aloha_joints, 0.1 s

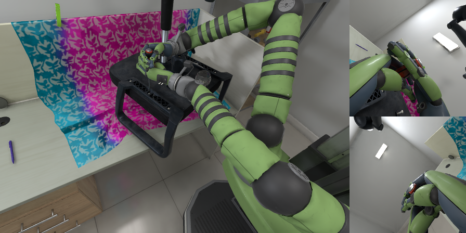R joints -26 -31 -88 112 57 66 -38, 324 -601 454, 58 81 -4, 81 -58 0, 0, tips 15 37 147, 22 47 140, 6 43 141. L joints -55 89 51 57 17 -43 18, 285 -700 417, -15 -99 1, -99 15 0, 22, tips 14 -22 147, 23 -60 144, 6 -59 144. Torso joints 470. Camera 537 -124 785, -39 -52 -76, -87 49 11
[-0.963, 1.545, 0.893, 1.003, 0.296, -0.752, 0.308, 0.19, 0.014, -0.022, 0.147, 0.023, -0.060, 0.144, 0.006, -0.059, 0.144, -0.451, -0.541, -1.544, 1.957, 0.993, 1.145, -0.655, 0.00, 0.015, 0.037, 0.147, 0.022, 0.047, 0.140, 0.006, 0.043, 0.141, 0.470]

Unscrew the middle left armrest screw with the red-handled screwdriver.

[-0.868, 1.541, 0.930, 1.042, 0.119, -0.509, 0.394, 0.19, 0.015, -0.022, 0.147, 0.023, -0.059, 0.144, 0.007, -0.059, 0.144, -0.468, -0.548, -1.559, 1.953, 0.986, 1.153, -0.645, 0.00, 0.017, 0.060, 0.142, 0.019, 0.031, 0.133, 0.005, 0.038, 0.137, 0.470]
